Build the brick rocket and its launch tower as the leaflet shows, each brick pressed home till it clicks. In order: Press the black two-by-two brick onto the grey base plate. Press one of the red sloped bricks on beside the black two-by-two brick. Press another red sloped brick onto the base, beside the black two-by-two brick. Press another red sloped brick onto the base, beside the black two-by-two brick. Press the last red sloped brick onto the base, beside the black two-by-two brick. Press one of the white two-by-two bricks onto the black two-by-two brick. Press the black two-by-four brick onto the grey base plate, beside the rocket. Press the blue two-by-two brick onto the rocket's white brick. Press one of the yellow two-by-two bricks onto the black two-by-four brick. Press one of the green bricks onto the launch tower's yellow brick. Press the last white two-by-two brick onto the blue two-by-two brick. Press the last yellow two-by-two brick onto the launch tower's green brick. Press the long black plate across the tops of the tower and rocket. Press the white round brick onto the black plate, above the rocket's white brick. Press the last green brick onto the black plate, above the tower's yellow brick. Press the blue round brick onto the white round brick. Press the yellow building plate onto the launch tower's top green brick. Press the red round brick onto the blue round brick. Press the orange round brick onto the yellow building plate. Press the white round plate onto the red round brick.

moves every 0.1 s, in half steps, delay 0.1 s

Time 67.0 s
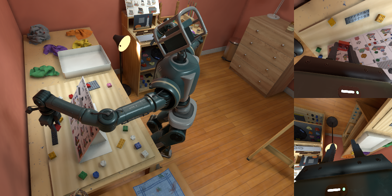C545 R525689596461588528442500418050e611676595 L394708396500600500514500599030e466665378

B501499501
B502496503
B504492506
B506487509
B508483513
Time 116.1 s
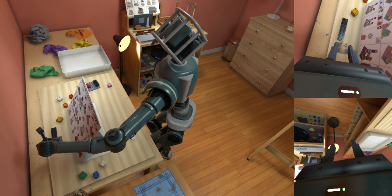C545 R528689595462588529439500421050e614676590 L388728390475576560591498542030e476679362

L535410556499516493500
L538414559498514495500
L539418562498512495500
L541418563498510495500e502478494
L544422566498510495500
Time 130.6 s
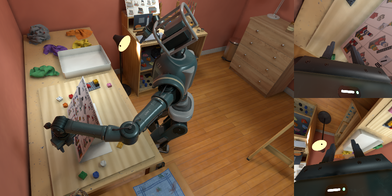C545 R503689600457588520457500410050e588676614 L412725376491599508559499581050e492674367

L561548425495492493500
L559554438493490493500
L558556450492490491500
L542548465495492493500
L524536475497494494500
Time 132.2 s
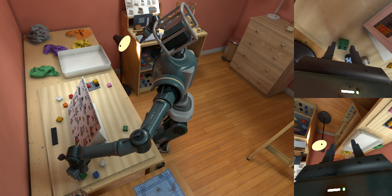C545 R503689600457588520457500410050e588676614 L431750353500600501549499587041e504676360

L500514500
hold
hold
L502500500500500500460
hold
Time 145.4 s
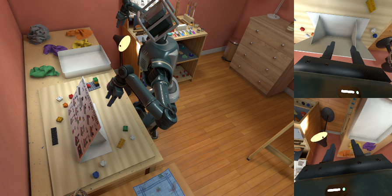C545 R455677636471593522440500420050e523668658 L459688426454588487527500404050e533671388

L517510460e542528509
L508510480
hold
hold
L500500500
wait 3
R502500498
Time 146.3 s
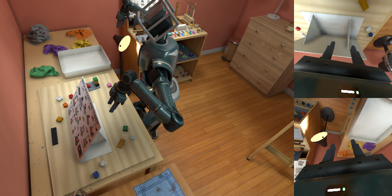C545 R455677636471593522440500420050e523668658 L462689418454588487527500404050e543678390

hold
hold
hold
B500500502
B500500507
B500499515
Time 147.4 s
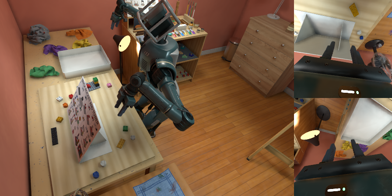C545 R442677626469593518450500413050e510668656 L475689411456588482538500407050e556678392

B501496559
B500496564
B500495569
B501495573
B501495576
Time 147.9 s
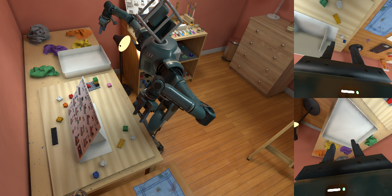C545 R420677603465593510472500404050e480668649 L503689401461588472559500419050e585678402

B501495580
B501494582
B501494582
B500495582
B500495581
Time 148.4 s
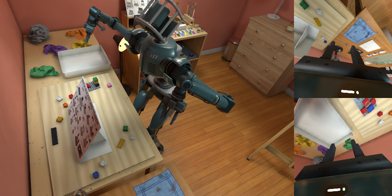C545 R400677566464593499503500400050e444668628 L540689399472588462580500441050e618678424

B501495581
B501494578
B501495575
B501495571
B500496567
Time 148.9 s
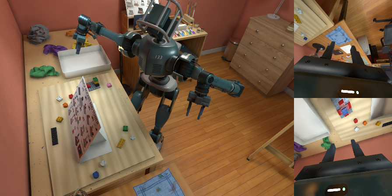C545 R393677527465593489532500405050e416668598 L576689408484588455594500467050e643678456

B500496561
B500496556
B501496549
B501497542
B500498535
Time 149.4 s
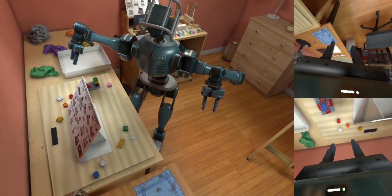C545 R395677498469593482551500414050e402668571 L599689421494588453599500488050e655678483

B500498528
B500499520
B500499511
hold
hold
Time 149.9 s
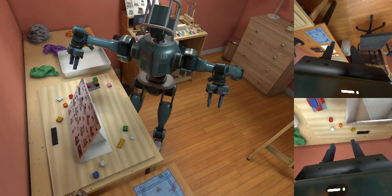C545 R398677487470593479558500419050e398668559 L607689427498588452600500496050e658678495

hold
hold
hold
E489500
E463500
E429500
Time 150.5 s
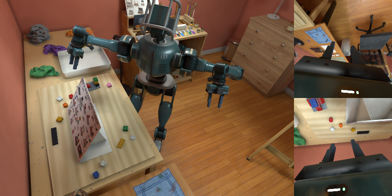C545 R398677487470593479558500419050e398668559 L607689427498588452600500496050e658678495

E400500
E385500
E387500
E409500
E443500
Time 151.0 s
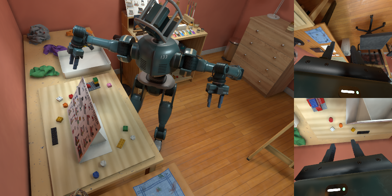C545 R398677487470593479558500419050e398668559 L607689427498588452600500496050e658678495

hold
hold
hold
hold
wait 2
R483516501501508498500
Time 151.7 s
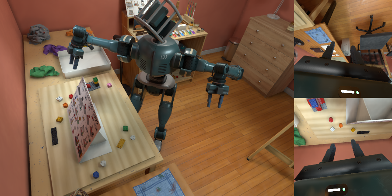C545 R398677487470593479558500419050e398668559 L607689427498588452600500496050e658678495

R464536500503518495500
R447558501505530492500
R438572503505540489500
R436582504504548486500
R438588503505554484500
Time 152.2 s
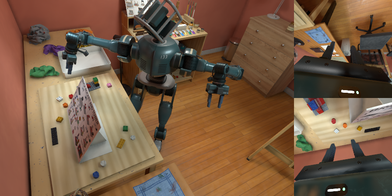C545 R387689488472595488540500408050e399669561 L607689427498588452600500496050e658678495

R441592502504556483500
R443594504501558484500
R447594504499558483500
R450596503496556483500
R451596502494554484500
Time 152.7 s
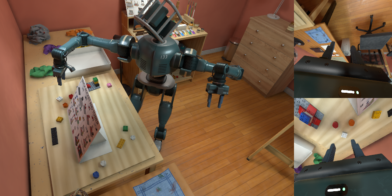C545 R372713489486599503488501401050e398669559 L607689427498588452600500496050e658678495

R454594501493552486500
R461586501493544488500
R468576501495532492500
R478560500496520495500
R487542499
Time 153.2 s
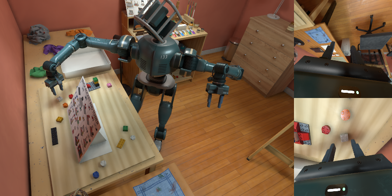C545 R360738490499600502448501415050e396670554 L607689427498588452600500496050e658678495

R494522498497502501500
R498508499499502502500
R500500500
hold
R500502500
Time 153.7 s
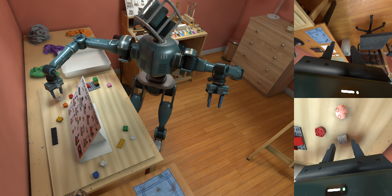C545 R359744490500600500444500417050e396670552 L607689427498588452600500496050e658678495

R502518501500498500500
R503536502502498501495
R503542499
R501536498500500500496
R500526500
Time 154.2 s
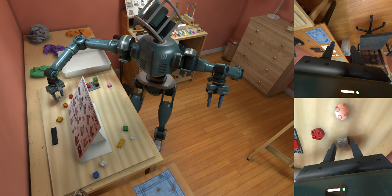C545 R359751490499600501445500417041e396671551 L607689427498588452600500496050e658678495

R500514500
hold
hold
R500500500500500500460
hold
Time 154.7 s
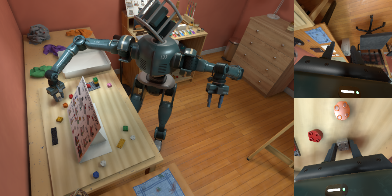C545 R359754490500600501445500417037e396671549 L607689427498588452600500496050e658678495

hold
hold
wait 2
R502476501500502500500
R507452507500504500500
R522436524500510500500
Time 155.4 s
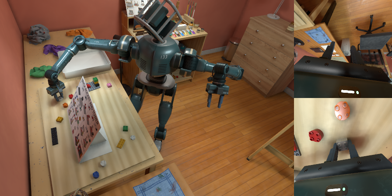C545 R359752490500600501444500417031e396671550 L607689427498588452600500496050e658678495

R539432539500516500500
R553438551501520498500
R561446556501522498500
R566454560501522498500
R568460561499522497500e540498578
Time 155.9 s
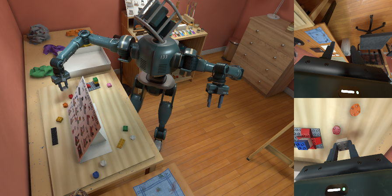C545 R370735500499600500433500426031e401668568 L607689427498588452600500496050e658678495

R571466563499522497500e546502575
R572476561501522498500e548502569
R571490556501518498500e550500563
R564504549501514498500
R546518535501510498500
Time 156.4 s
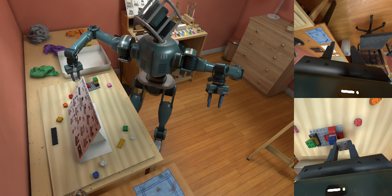C545 R389727517499600500420499441031e414668588 L607689427498588452600500496050e658678495

R529526521
R513528509
R503524502
R500514500
R500504500500502500500
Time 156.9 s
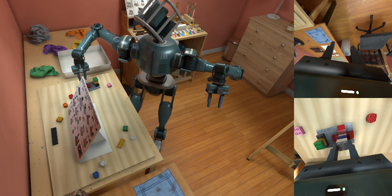C545 R396733522500600501417500444031e418667593 L607689427498588452600500496050e658678495

hold
hold
R498504503
R496510507
R497512505
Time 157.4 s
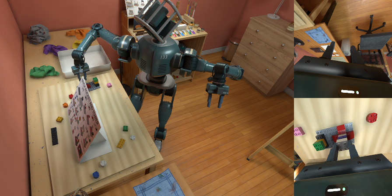C545 R396734522500600501417500445031e418667593 L607689427498588452600500496050e658678495

R499510502
R500508500
R500508500
R500510500
R499512502e498508496
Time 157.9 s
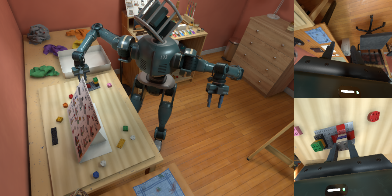C545 R396736523500600501417500445031e418667593 L607689427498588452600500496050e658678495

R499514502501500498500
R501516503
hold
hold
R499506502
R500502500
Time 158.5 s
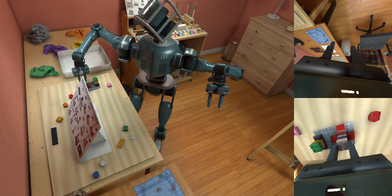C545 R396737523500600501417500445031e418668592 L607689427498588452600500496050e658678495

R500500500
hold
hold
R500500500500500500512
hold
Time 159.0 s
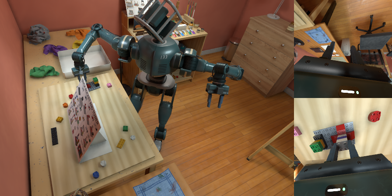C545 R396737523500600501417501445031e418668592 L607689427498588452600500496050e658678495

hold
hold
R500486500
R500462500
R487452487500504500507
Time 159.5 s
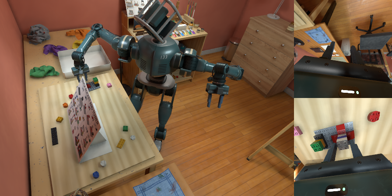C545 R396735523500600501417501445043e418667593 L607689427498588452600500496050e658678495

R462460463500514500500
R441478440500520500500e445510441
R434500429500524500500e441510429
R434512422500526500500e442506420
R442516417500528500500
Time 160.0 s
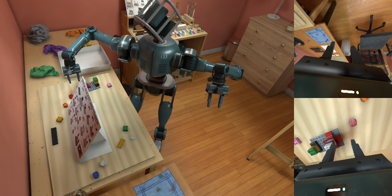C545 R383729509501600501409501459050e409668582 L607689427498588452600500496050e658678495

R450518412499530502500
R456518410499530502500
R461516406499530502500
R465516403499530502500
R472518401499532502500
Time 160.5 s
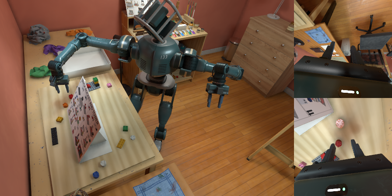C545 R370733485501600501401501486050e397669557 L607689427498588452600500496050e658678495

R477518399499530502500
R487518399499528502500e495506397
R498518401499528502500e503502397
R510518404499524502500
R522520414499520502500
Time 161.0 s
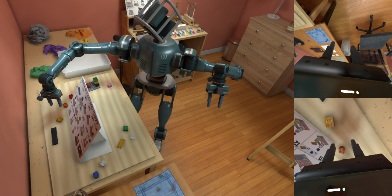C545 R367738458501600501401501513050e395671528 L607689427498588452600500496050e658678495

R526522431499516502500
R520524454
R512522474
hold
hold
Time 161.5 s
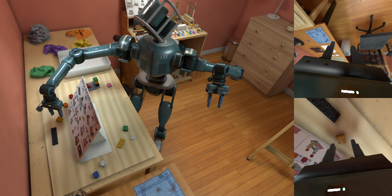C545 R372744444500600500402500522050e398674513 L607689427498588452600500496050e658678495

hold
hold
R507512497500502500500
R510526495500502500495
R509540497
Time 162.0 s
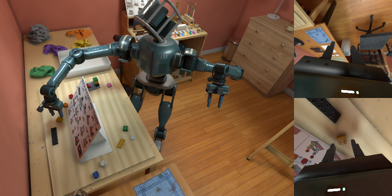C545 R373746444500600500403500523050e398674513 L607689427498588452600500496050e658678495

R502546501500500500491
R500534500
R500516500
R500506500
hold
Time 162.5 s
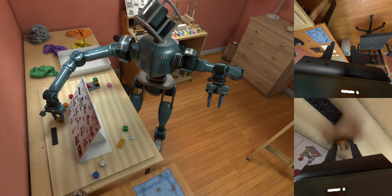C545 R373754444500600500403500523040e399678511 L607689427498588452600500496050e658678495

hold
R500500500500500500460
hold
hold
hold
